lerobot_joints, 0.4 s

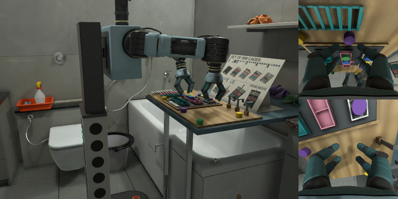R joints 85 37 -94 97 -94 84 -107, 484 -133 75, 0 1 -100, 97 -24 0, 40, tips 19 -28 131, 19 28 131, -19 28 131, -19 -27 131. L joints 90 50 -106 106 -78 55 49, 456 108 64, 0 -42 -91, 100 0 0, 40, tips 19 28 131, 19 -28 131, -19 -28 131, -19 28 131. Torso joints 724. Base. Camera -218 -1133 380, 33 91 -26, 94 -34 0
{"right_j1.pos": 85.4, "right_j2.pos": 37.5, "right_j3.pos": -93.8, "right_j4.pos": 96.6, "right_j5.pos": -94.2, "right_j6.pos": 83.5, "right_j7.pos": -106.8, "right_grip.pos": 36, "right_thumb_x.pos": 18.8, "right_thumb_y.pos": -28.0, "right_thumb_z.pos": 131.2, "right_index_x.pos": 18.6, "right_index_y.pos": 28.3, "right_index_z.pos": 131.5, "right_middle_x.pos": -18.6, "right_middle_y.pos": 27.5, "right_middle_z.pos": 130.8, "right_ring_x.pos": -18.6, "right_ring_y.pos": -27.4, "right_ring_z.pos": 130.8, "left_j1.pos": 90.2, "left_j2.pos": 50.1, "left_j3.pos": -105.6, "left_j4.pos": 105.8, "left_j5.pos": -77.7, "left_j6.pos": 55.0, "left_j7.pos": 49.0, "left_grip.pos": 36, "left_thumb_x.pos": 18.6, "left_thumb_y.pos": 28.2, "left_thumb_z.pos": 131.4, "left_index_x.pos": 18.6, "left_index_y.pos": -27.8, "left_index_z.pos": 130.8, "left_middle_x.pos": -18.6, "left_middle_y.pos": -27.7, "left_middle_z.pos": 131.0, "left_ring_x.pos": -18.6, "left_ring_y.pos": 27.8, "left_ring_z.pos": 131.2, "t1.pos": 724.2, "forward.pos": 0.0, "left.pos": 0.0, "turn_left.pos": 0.0}

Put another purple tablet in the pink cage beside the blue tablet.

{"right_j1.pos": 85.5, "right_j2.pos": 50.8, "right_j3.pos": -92.8, "right_j4.pos": 90.9, "right_j5.pos": -93.3, "right_j6.pos": 83.9, "right_j7.pos": -113.6, "right_grip.pos": 36, "right_thumb_x.pos": 18.8, "right_thumb_y.pos": -27.9, "right_thumb_z.pos": 131.1, "right_index_x.pos": 18.6, "right_index_y.pos": 28.5, "right_index_z.pos": 131.4, "right_middle_x.pos": -18.6, "right_middle_y.pos": 27.5, "right_middle_z.pos": 130.9, "right_ring_x.pos": -18.6, "right_ring_y.pos": -27.4, "right_ring_z.pos": 130.9, "left_j1.pos": 90.1, "left_j2.pos": 50.1, "left_j3.pos": -105.6, "left_j4.pos": 105.7, "left_j5.pos": -77.8, "left_j6.pos": 55.0, "left_j7.pos": 48.9, "left_grip.pos": 36, "left_thumb_x.pos": 18.6, "left_thumb_y.pos": 28.7, "left_thumb_z.pos": 131.3, "left_index_x.pos": 18.6, "left_index_y.pos": -27.9, "left_index_z.pos": 130.7, "left_middle_x.pos": -18.6, "left_middle_y.pos": -27.5, "left_middle_z.pos": 131.1, "left_ring_x.pos": -18.6, "left_ring_y.pos": 27.5, "left_ring_z.pos": 131.3, "t1.pos": 724.2, "forward.pos": 0.1, "left.pos": 0.1, "turn_left.pos": 0.0}
